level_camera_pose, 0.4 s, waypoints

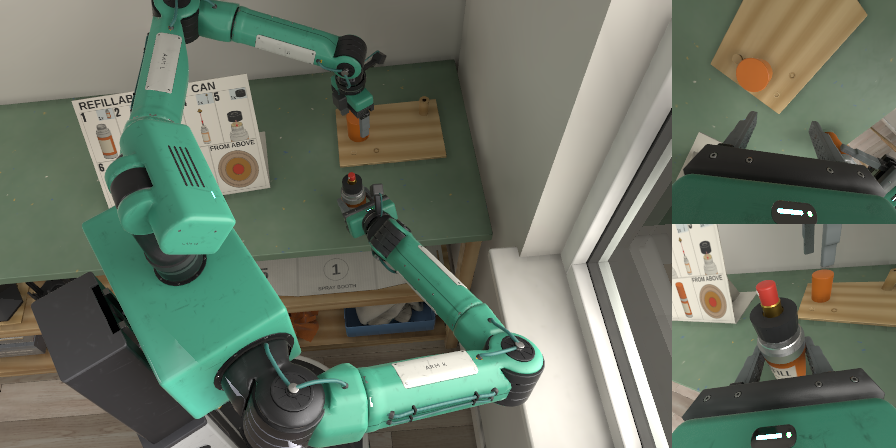R -56 1236 826, -39 43 82, 90 1 43, 57. L -49 1174 1012, 0 100 -1, 54 -1 -84, 77. Base. Camera 1327, -7 85 52, 100 8 0
R486809457461543582590501543057 L488794503500600499554499416077 B500500500

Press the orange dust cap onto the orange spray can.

R486809457461542582590501543047 L489802522500600499554499416077
